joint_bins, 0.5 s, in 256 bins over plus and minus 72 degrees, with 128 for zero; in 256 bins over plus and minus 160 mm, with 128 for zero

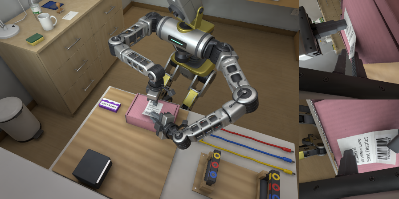R joints 91 -1 -87 86 -90 93 156, 381 89 817, 0 0 -100, 93 36 1, 0. L joints 97 49 -121 80 -4 70 -44, 456 140 834, -22 -91 -34, 49 20 -85, 14. Torso joints 249. Base. Camera 840 471 1595, -46 -42 -78, -67 74 -1

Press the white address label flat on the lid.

128 128 128 128 128 128 128 0 133 131 125 118 129 142 128 33 128 128 128 128
